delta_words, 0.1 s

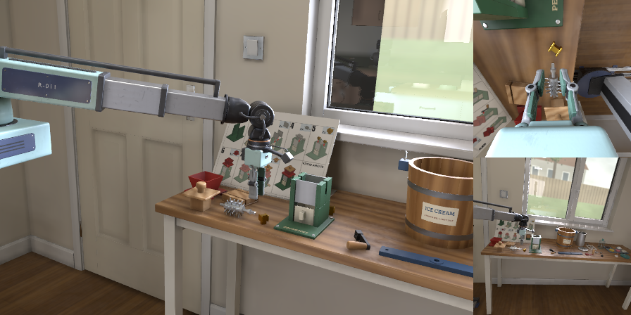R 72 448 1265, 0 100 0, -51 0 -86, 28. Base. Camera 540, 1 26 96, 100 -3 0

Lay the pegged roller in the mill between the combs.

R left 3 down 11 away 1 tipaway 0 B500500500
